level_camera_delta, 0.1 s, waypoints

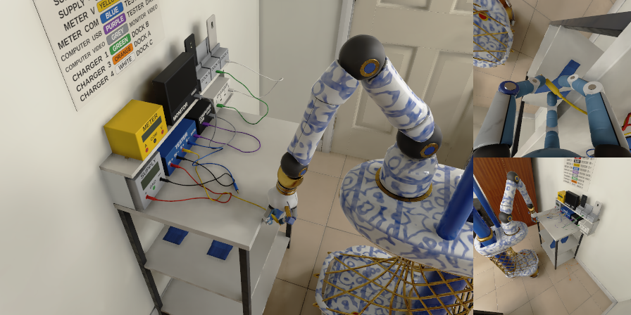R 81 954 762, -17 98 7, -91 -18 38, 25, tips 0 -21 147, 17 10 147, -18 10 147. Base. Camera 1749, -3 67 74, 100 4 0

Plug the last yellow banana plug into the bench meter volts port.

R498501501500500499492t500505500i496497500m505498500 B500500500
